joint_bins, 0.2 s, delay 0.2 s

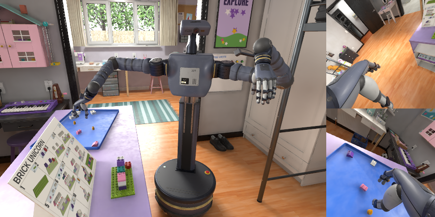R joints 70 99 -90 102 51 -77 105, 347 -664 117, 0 0 -100, -1 -100 0, 51, tips 15 14 125, 24 80 126, 6 80 125, -10 40 66, -22 39 60. L joints 80 61 -46 110 71 -98 40, 526 308 373, 0 0 -100, -100 0 0, 96, tips 15 12 123, 21 -106 124, 4 -106 125, -13 -107 122, -28 -104 102. Torso joints 704. Base. Camera 1354 74 614, -91 -18 -36, -20 98 0

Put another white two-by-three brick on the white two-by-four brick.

138 136 112 109 133 140 121 136 128 128 128 128 128 128 128 128 128 128 128 128 128 128 128 128 128 128 128 128 128 128 255 128 128 128 128 128 128 128 128 128 128 128 128 128 128 128 129 128 128 128
